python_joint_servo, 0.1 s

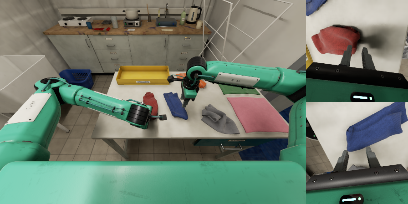R joints 88 46 -89 121 -92 90 -13, 481 -168 985, 1 0 -100, 100 -3 1, 44. L joints 77 26 -99 134 44 -89 3, 422 26 909, 44 -13 -89, -85 25 -46, 26. Torso joints 642. Base. Head 0 52. Camera 131 -1 1426, 62 0 -79, 0 -100 0
right.servo_j([1.543, 0.797, -1.558, 2.118, -1.605, 1.569, -0.220])
right.gripper.move(0.044)
left.servo_j([1.348, 0.460, -1.729, 2.336, 0.765, -1.549, 0.058])
left.gripper.move(0.026)
torso.move(0.642)
base.move(0.000, 0.000, 0.000)
head.move(-0.001, 0.901)

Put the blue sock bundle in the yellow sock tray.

left.servo_j([1.383, 0.464, -1.659, 2.343, 0.933, -1.573, 0.044])
head.move(0.000, 0.901)
